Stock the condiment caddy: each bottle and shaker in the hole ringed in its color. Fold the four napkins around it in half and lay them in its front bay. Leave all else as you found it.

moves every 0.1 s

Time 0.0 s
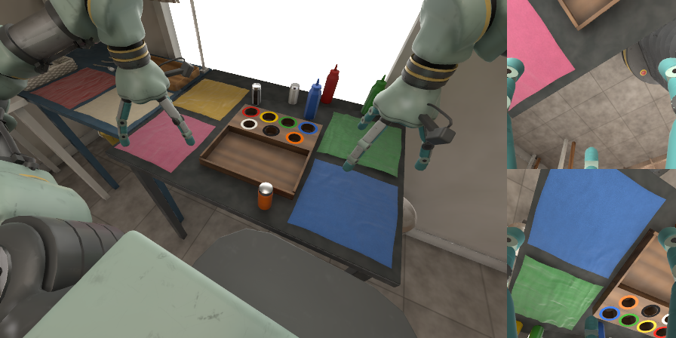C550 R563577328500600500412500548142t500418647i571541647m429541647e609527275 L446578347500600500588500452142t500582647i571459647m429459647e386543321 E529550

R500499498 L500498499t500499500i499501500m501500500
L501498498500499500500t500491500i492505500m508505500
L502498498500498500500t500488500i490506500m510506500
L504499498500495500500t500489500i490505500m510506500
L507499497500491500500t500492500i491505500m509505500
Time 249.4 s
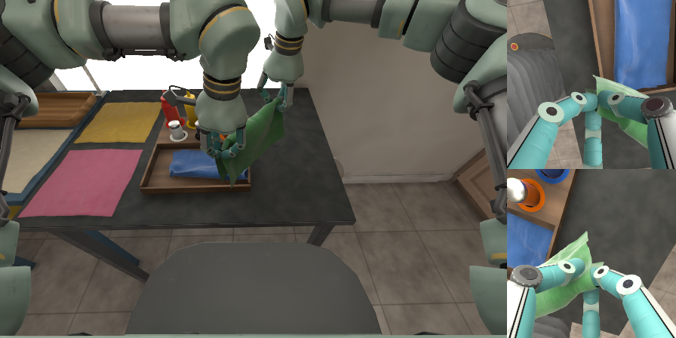C550 R515582378495599515599507486008t500483645i497499643m485508645e570521321 L480582331485599502465492593005t500516645i503502645m489496646e419523319 E500550

R488498493502513502500 L468499510502513503500
R487498494502513503500 L468499511502513503500
R487498494502513502500 L469499513502513503500
R487499494502513502500 L469498514502513502500
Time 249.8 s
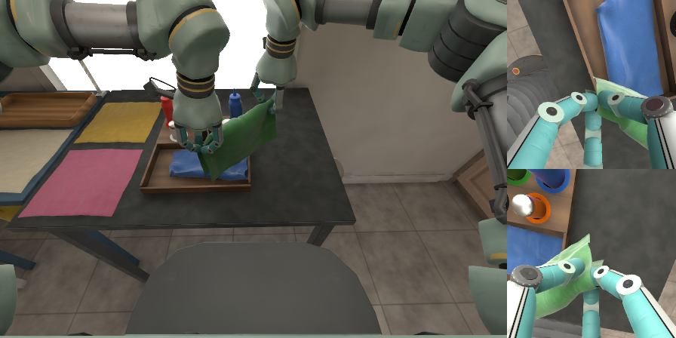C550 R510581376495598519595511470008t500483645i497499644m485508645e569521321 L468582336482598507481489598005t500516645i503502645m489496646e410521314 E500550

R486499494503513502500 L470498515503513502500
R486499493503513502500 L470499514503513502500
R485499493503513502500 L471499515503513502500
R485499493502513501500 L471499515503513502500
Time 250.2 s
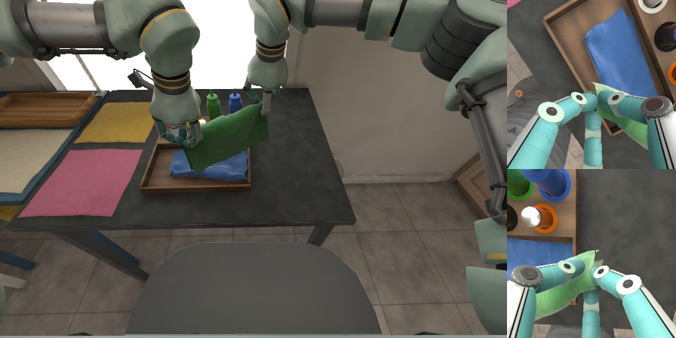C550 R505581374496597523588514456008t500483645i497499644m485508645e567521321 L457582342482597513498486599005t500516645i503502645m489496646e402520309 E500550

R484499493503513501500 L471499516503513502500
R484499493503513501500 L471498516503513501500
R483499492503513502500 L471498517503513501500
R482498492503513502500 L471498517503514501500
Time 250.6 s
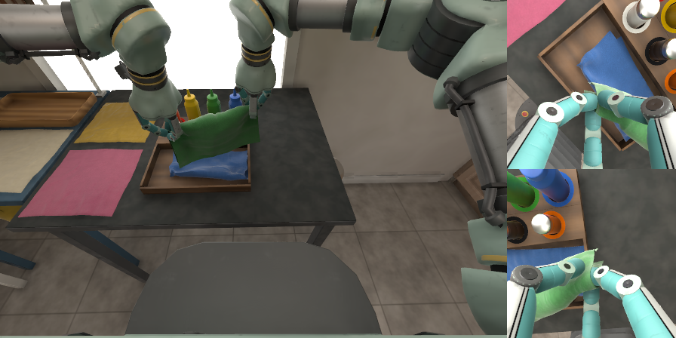C550 R499582372499596526580517442008t500483645i497499644m485508645e562520322 L446582348483597519514483598005t500516645i503502645m489496646e394521304 E500550

R482498492503514501500 L472499518503514502500
R481499492503514501500 L473499519503514502500
R481500493503514501500 L474499520504513501500
R483501496504513501500 L476500522504513501500
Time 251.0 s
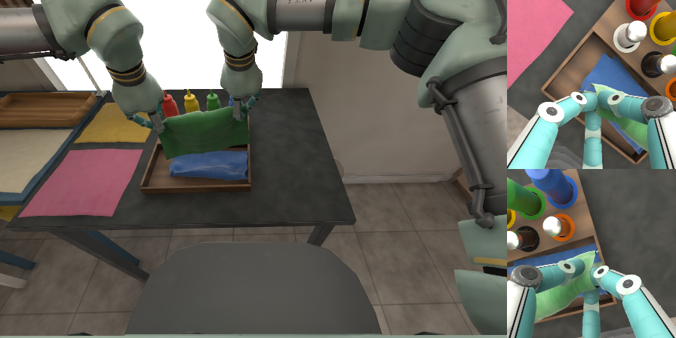C550 R493582370502595530568520430008t500483645i497499644m485508645e555519322 L436582356485596526531480593005t500516644i503502645m489496646e388522300 E500550

R485501500504512501500 L479501524505513501500
R488502505505511501500 L484502527505512501500
R491503508505510501500 L489502528505510501500
R495504511505508500500 L494503526505507501500
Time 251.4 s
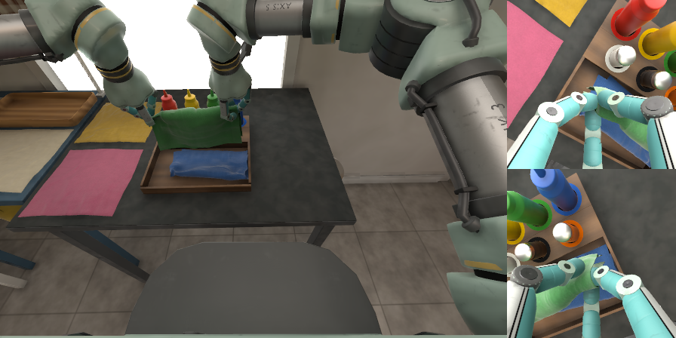C550 R487583372506594535557525422008t500483645i497499644m486508645e548520322 L429583366489594533545475586005t500516644i503502645m489496646e385526298 E500550

R499503511504506500500 L498502522505505501500
R501502508503503500500 L500502515503503500500
R501500505 L501500509502502500500
L501499504
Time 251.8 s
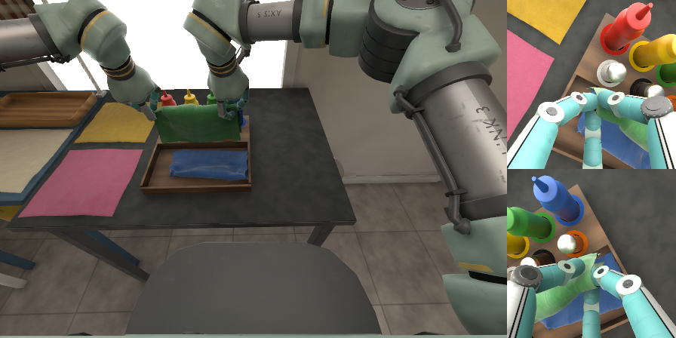C550 R487584375508592538553528420008t500483645i497499644m486508645e546521322 L428584372490592537549472583005t500516644i503502645m489496646e386527300 E500550

R501499500501500500500
hold
hold
hold
hold
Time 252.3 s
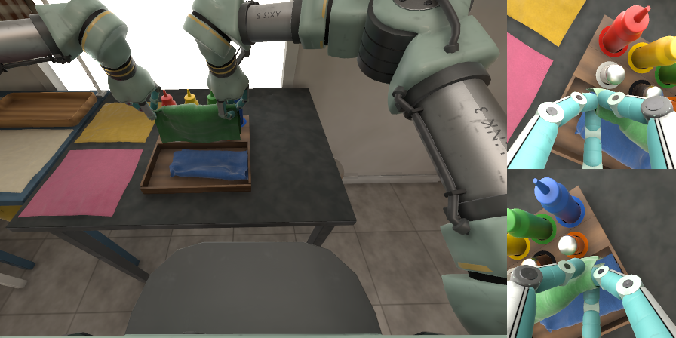C550 R487584376508592538553529420008t500483645i497499644m486508645e546522322 L428584373490592538549472582005t500516644i503502645m489496646e386528300 E500550

hold
R503499499 L503498498
hold
hold
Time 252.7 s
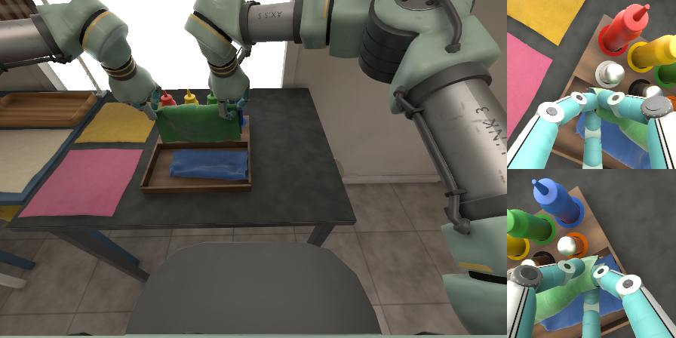C550 R487584376508592538553529420008t500483645i497499644m486508645e546522322 L429584373490592537549472582005t500516644i503502645m489496646e386528300 E500550

L502498499
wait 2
R501500498 L501500499
R501502498 L501502498
R501505499 L500506498
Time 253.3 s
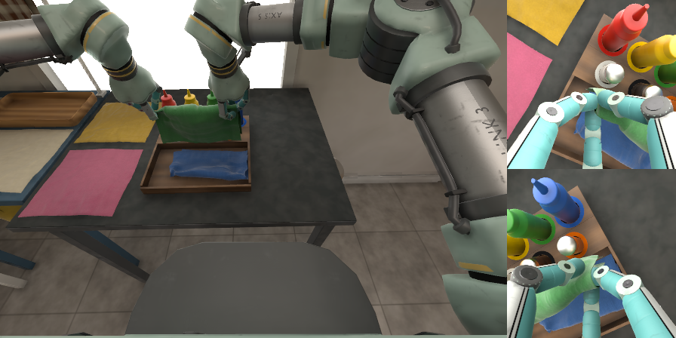C550 R487585376508592538553529420008t500483645i497499644m486508645e546522322 L429585373490592538549472582005t500516644i503502645m489496646e386528300 E500550

R501509499 L500509498
R500513499 L499513499
R499517498 L499516499
R499518497 L499518498
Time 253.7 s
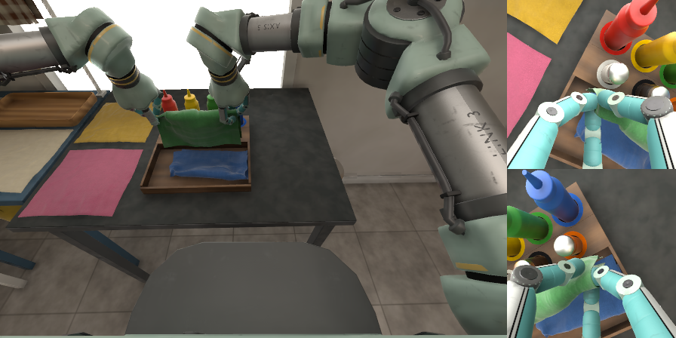C550 R487589376508592538553529420008t500483645i497499644m486508645e546525323 L429590373490592538549472582005t500516644i503502645m489496646e385530300 E500550

R500518495 L500518495
R500516491 L500515491
R501513487 L501513486
R501510483 L501510483
